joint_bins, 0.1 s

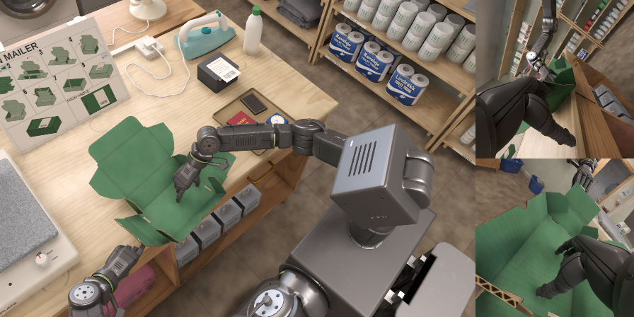R joints 55 20 -68 75 82 -61 -47, 520 13 874, 1 0 -100, 2 100 0, 48, tips 13 -1 105, 13 81 105, 5 36 62, -8 34 56, -18 33 50. L joints 49 74 -76 95 150 -44 -114, 459 273 922, 31 -35 -88, -6 92 -39, 60, tips 13 10 103, 12 -87 104, 5 -37 62, -8 -34 56, -18 -33 50. Torso joints 776. Base. Camera 80 405 1945, 32 -46 -83, -74 -66 9

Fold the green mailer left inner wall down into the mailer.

128 128 128 128 128 128 128 103 128 128 128 128 128 128 128 128 128 128 128 128 128 128 128 130 121 125 125 126 131 143 192 128 128 128 128 127 128 128 128 128 128 128 128 128 128 128 128 128 128 128
